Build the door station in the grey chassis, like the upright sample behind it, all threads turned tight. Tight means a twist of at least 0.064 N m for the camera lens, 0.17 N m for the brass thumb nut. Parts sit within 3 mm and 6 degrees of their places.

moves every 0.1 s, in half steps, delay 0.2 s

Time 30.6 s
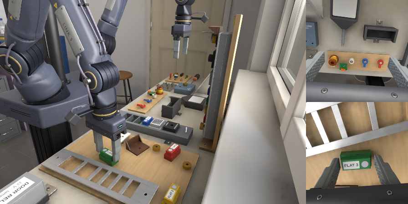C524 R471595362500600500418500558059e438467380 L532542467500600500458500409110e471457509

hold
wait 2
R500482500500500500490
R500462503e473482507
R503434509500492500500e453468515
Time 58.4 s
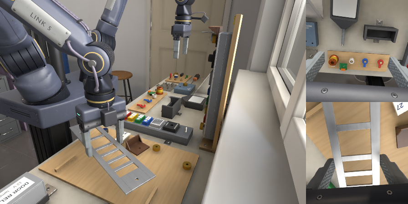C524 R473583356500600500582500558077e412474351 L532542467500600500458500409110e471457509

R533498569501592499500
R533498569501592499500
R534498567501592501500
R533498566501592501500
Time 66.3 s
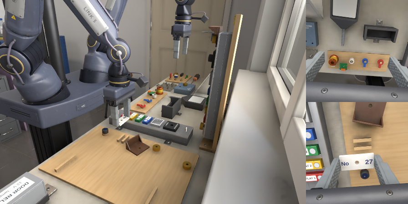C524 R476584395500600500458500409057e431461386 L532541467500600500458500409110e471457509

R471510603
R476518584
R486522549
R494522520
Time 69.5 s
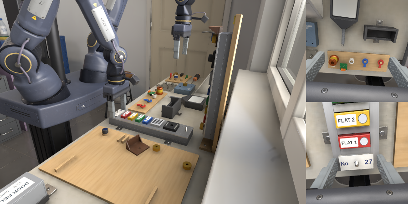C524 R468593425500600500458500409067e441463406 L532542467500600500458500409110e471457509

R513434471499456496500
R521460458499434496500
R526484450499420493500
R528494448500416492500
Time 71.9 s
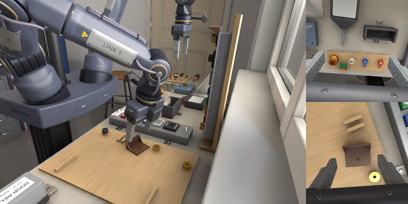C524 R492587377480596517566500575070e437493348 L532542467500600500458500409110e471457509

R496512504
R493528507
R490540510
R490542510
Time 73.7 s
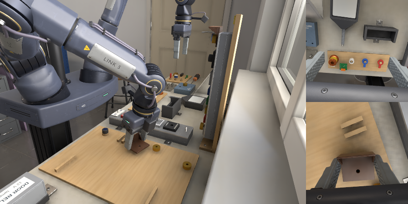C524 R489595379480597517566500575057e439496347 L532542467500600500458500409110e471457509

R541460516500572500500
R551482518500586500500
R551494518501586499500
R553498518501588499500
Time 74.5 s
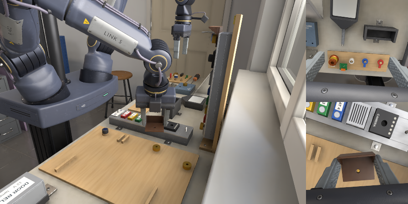C524 R506582385502597526599500490057e438485354 L532542467500600500458500409110e471457509

R551498515500588500500
R549498514500588500500
R548498512500588500500
R548498512500588500500
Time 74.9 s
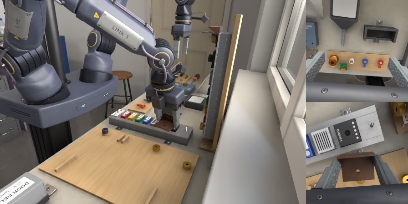C524 R517582388517597519574500433057e443481363 L532542467500600500458500409110e471457509

R546498511500588500500
R546498511500588500500
R544500511500586500500
R541508511500580500500
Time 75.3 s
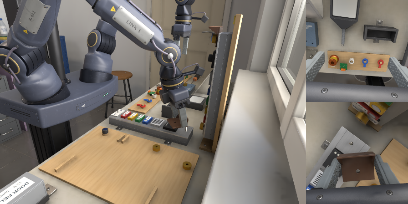C524 R527582391525597506520501402057e450477379 L532542467500600500458500409110e471457509

R532518508500568500500
R518522505500542500500
R507520502
R499512499499504499500
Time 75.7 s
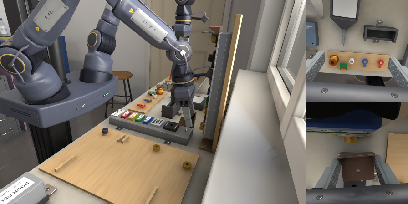C524 R536583393524597491465500406057e459480395 L532542467500600500458500409110e471457509

hold
hold
hold
R497500500
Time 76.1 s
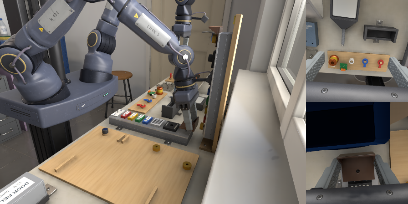C524 R537587393523597489457500410057e461482398 L532542467500600500458500409110e471457509

R496504501
R496506501501498501500
R497506500
R497504500
R497504500
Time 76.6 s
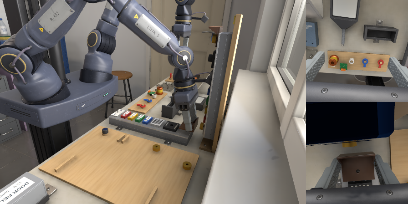C524 R537587393523597489458500409057e461482398 L532542467500600500458500409110e471457509

R497506500
R499508499
R499508499
R499508499
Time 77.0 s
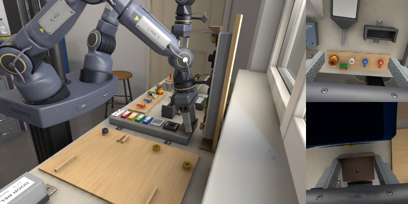C524 R537589393523597490458500409057e462483398 L532542467500600500458500409110e471457509

R497510500
R497510500
R497506500
hold
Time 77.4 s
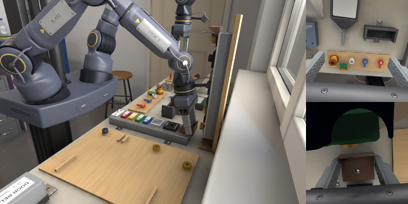C524 R537591393523597490458500409057e462484398 L532542467500600500458500409110e471457509

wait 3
R497500500
hold
hold
R497502500500500500510
hold
hold
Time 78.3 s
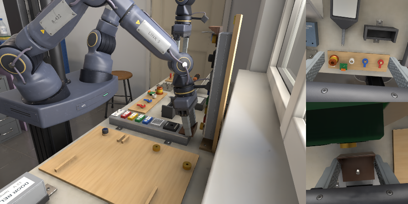C524 R537592393523597489458500409057e463485398 L532542467500600500458500409110e471457509

R499500499
R497488500
R491472503
R483452494500494500469
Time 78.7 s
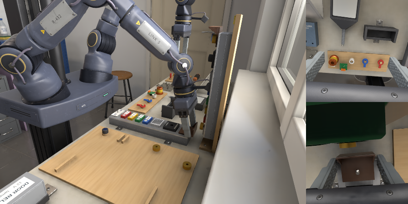C524 R536592393523597489458500409067e463485398 L532542467500600500458500409110e471457509

R475434474501484501500
R471438441503472503500
R469466407503458506500
R471492386501448510500
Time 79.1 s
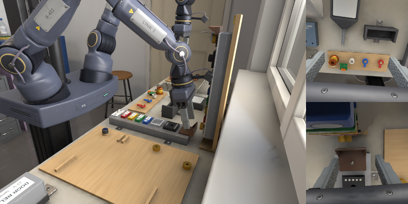C524 R533582390523597492465500406054e458479395 L532542467500600500458500409110e471457509

R473498379501446510500
R475508388500448508500
R479524406500456506500
R487536438499470504500
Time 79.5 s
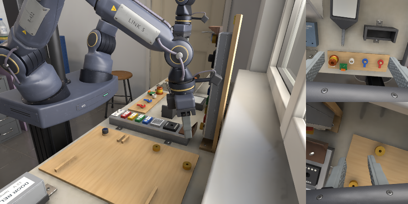C524 R528580367518598500500500400036e451480375 L532542467500600500458500409110e471457509

R496536467499484501500
R501526496
hold
hold
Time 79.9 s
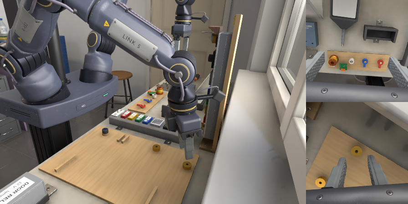C524 R526587355515599503519500402036e450488364 L532542467500600500458500409110e471457509

hold
R500498500
hold
hold
hold
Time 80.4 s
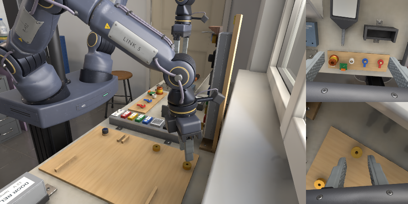C524 R526588355515599503519500402036e451488364 L532542467500600500458500409110e471457509

hold
R499498501
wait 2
R500512503
R501526501
R501540501500498500500
R504544501
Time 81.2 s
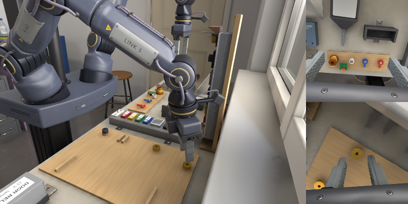C524 R527589356515599503519500402036e451489364 L532542467500600500458500409110e471457509

R503536503
R501524501500500500481
R500510500
R500504500
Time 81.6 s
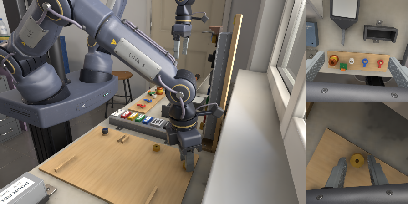C524 R528598356515599503520500402036e455494364 L532542467500600500458500409110e471457509

hold
hold
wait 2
R499482501500500500490
R497458503
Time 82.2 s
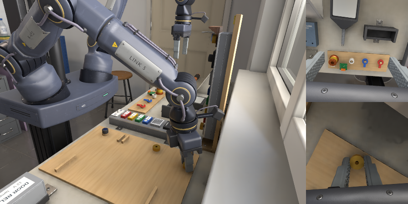C524 R528599356515599503520500402023e455495364 L532542467500600500458500409110e471457509

R500426511
R502408528e478456515
R507430568
R511468603500502500500
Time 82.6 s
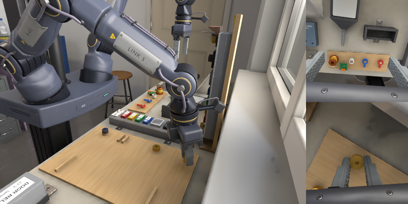C524 R528591357515599503520500402023e453491365 L532542467500600500458500409110e471457509

R515490622
R516496626500502500500
R513508615
R509518599
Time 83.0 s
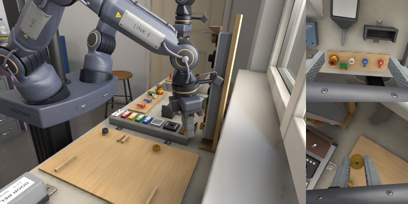C524 R530581375515599503519500402023e453484374 L532542467500600500458500409110e471457509

R505522557
R501522521
R499512501
hold
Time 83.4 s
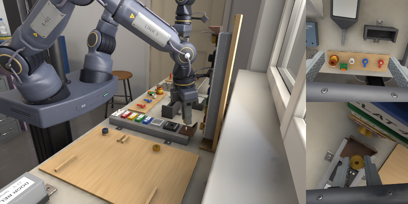C524 R532585395515599503518500402023e458484384 L532542467500600500458500409110e471457509

hold
R499500499500502500500
R499504499
R497508500
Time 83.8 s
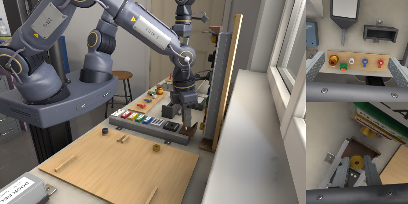C524 R532586395515599503518500402023e459484384 L532542467500600500458500409110e471457509

R497508500
R497510500
R497510500
R497508500
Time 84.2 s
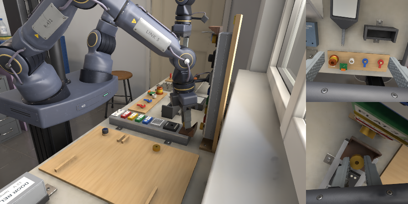C524 R532588395515599503517500402023e459485384 L532542467500600500458500409110e471457509

R499504499
hold
hold
R500500500497546500500
R500500500496594501500
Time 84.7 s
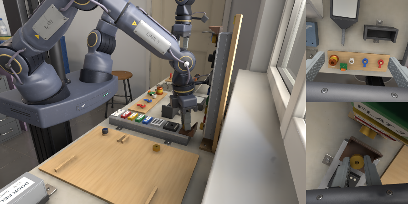C524 R532590395515599503517500402022e460486384 L532542467500600500458500409110e471457509

R500500500501618499500
R500500500510618496500
R500500500516616493500
R499498499519618490500
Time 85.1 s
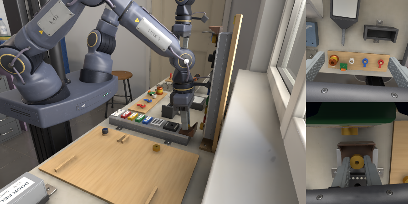C524 R532590395514599493455500410022e462484394 L532542467500600500458500409110e471457509

R499498499517618489500
R499498499517616489500
R499500499517618489500
R499500499517616489500
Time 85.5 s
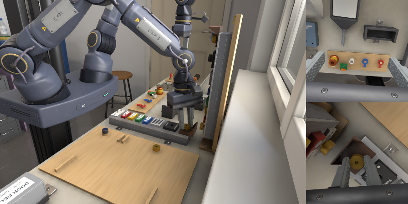C524 R532590395513599493404511475023e463484403 L532542467500600500458500409110e471457509

R499500499516618490500
R499500499513608490510
R499500499507572493506
R499500499501524496500
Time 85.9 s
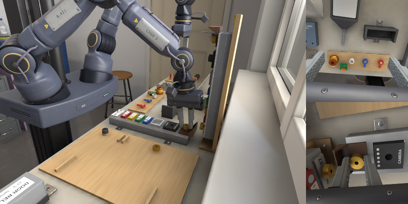C524 R533590395513599494418514555023e463484411 L532542467500600500458500409110e471457509

R499500499494460500500
R499500499487410504500
R497498500484386507500
R497498500483380508500
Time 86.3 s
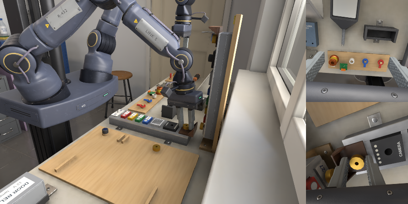C524 R533590395514599493419515557029e463485414 L532542467500600500458500409110e471457509

R497498500483380508500
R500498500484382507500
R499498499484380507500
R499498499484380507500
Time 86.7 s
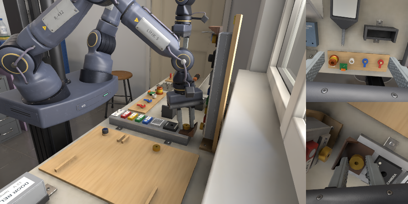C524 R532590395514599493404512474029e463484406 L532542467500600500458500409110e471457509

R497498500483380508500
R497498500481380507500
R497498500481382507500
R497498500483382508500
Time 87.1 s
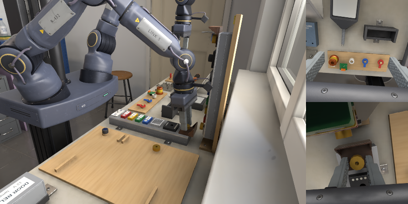C524 R533590395514599494458500409029e462484397 L532542467500600500458500409110e471457509

R499498499483380508500
R499498499483380508500e498518455
R497500500483384508500
R497500500483382508500
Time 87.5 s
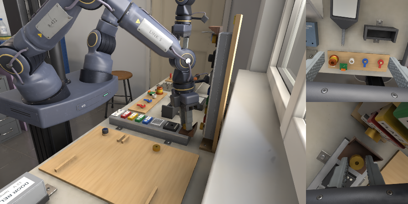C524 R533590395514599493541488410029e461486389 L532542467500600500458500409110e471457509

R497498500483380508500
R499498501484388507488
R497498500490428504500
R497500500496470501500
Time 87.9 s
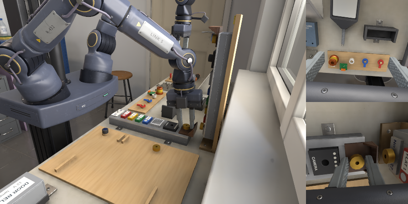C524 R532590395514599493595485474029e461489381 L532542467500600500458500409110e471457509

R499498499
hold
hold
hold
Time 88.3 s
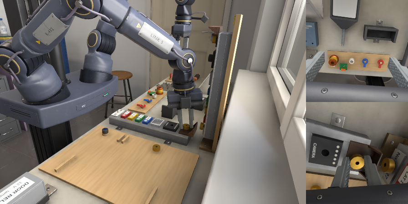C524 R532590395514599493599486497023e461490379 L532542467500600500458500409110e471457509

hold
R499498501507548496490
R499498501514596492500
R499498501517618492500
R499498501517618492500
R500498500516620490500
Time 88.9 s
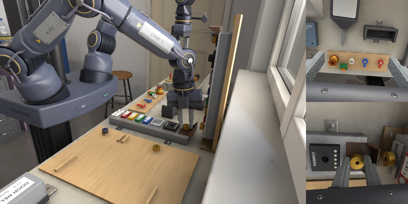C524 R532590395513599493592485464023e461489381 L532542467500600500458500409110e471457509

R500498500517620489500
R500500500516620490500
R500500500516622490500
R500500500516620490500
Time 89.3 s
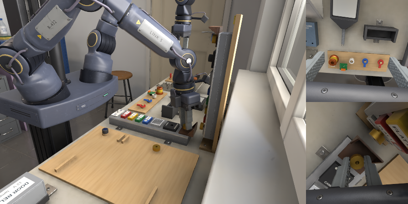C524 R532590395513599494533490406023e461486388 L532542467500600500458500409110e471457509

R500500500517620492500
R500500500519620490500
R499498499519622490500
R499500499517618489500
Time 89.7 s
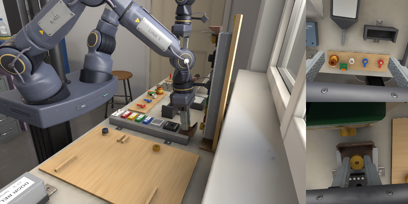C524 R532590395514599493450501414022e462484397 L532542467500600500458500409110e471457509

R499500499519620490500
R499500499517620489500
R499500499517620489500
R499500499517620489500
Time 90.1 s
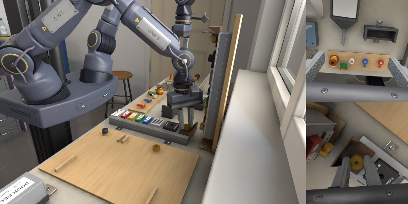C524 R532590395513599493402512483023e463484405 L532542467500600500458500409110e471457509

R499500499516612490510
R499500499510574493506
R499500499501526496500
R497500500493460501500
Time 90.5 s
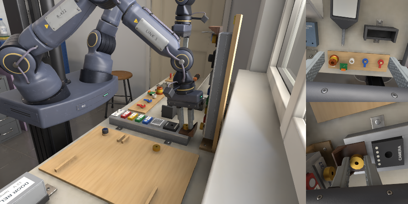C524 R532590395513599494423514562023e463485413 L532542467500600500458500409110e471457509

R499498501486408505500
R499498499484384507500
R499498499484382507500
R497498500484380507500
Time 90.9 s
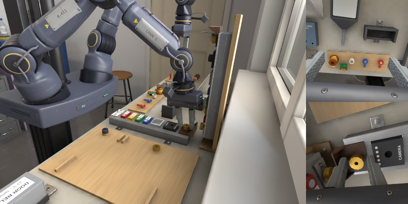C524 R533590395514599493413515547033e463484412 L532542467500600500458500409110e471457509

R497498500481380507500
R497498500481380507500
R497498500483382508500
R499500499483384508500
